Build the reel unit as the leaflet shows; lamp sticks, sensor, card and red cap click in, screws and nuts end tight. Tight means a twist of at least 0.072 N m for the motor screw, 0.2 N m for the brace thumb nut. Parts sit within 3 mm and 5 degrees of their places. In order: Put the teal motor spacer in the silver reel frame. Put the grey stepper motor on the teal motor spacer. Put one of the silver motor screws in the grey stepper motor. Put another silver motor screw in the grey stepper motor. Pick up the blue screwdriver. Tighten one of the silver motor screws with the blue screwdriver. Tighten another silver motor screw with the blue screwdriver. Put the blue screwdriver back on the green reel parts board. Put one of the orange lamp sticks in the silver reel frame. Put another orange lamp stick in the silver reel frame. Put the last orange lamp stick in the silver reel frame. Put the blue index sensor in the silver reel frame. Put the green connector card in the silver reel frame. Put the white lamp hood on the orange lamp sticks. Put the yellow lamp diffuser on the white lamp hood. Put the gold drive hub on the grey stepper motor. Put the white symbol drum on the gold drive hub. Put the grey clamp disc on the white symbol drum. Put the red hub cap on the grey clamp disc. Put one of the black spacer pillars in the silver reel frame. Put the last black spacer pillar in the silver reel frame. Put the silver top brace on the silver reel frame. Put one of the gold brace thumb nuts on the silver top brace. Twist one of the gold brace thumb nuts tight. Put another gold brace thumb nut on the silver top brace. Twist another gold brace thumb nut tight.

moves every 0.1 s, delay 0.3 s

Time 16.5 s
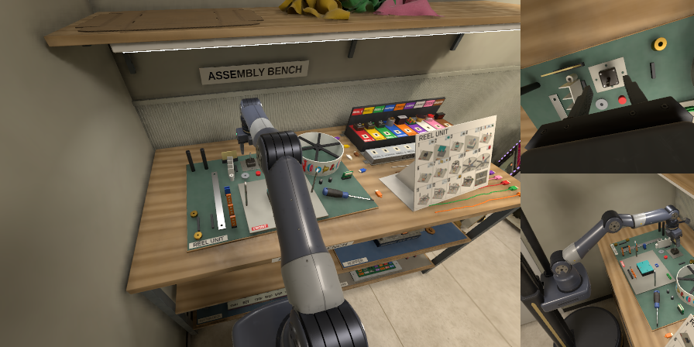C544 R493650440495598517596500527058e514578349

R501523499
R501517499
R501513499
hold
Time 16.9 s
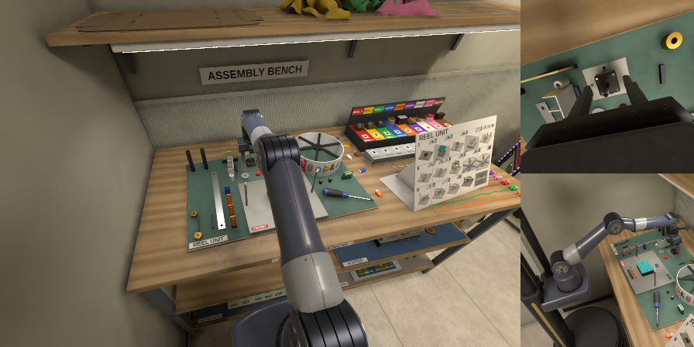C544 R493662440495598517596500527058e514582350

R500501499
R500499499500501500473
hold
hold
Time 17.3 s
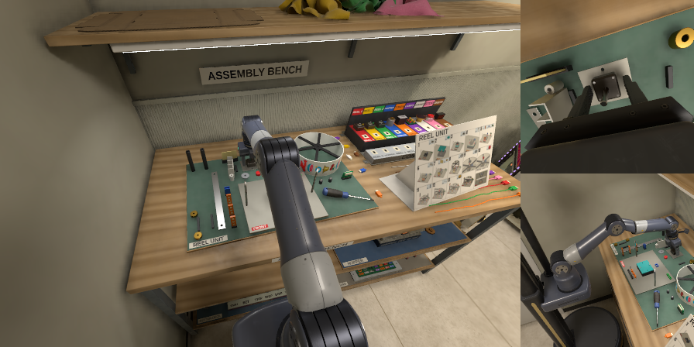C544 R493666440495598517596500527058e514584351

hold
R501499499
hold
hold
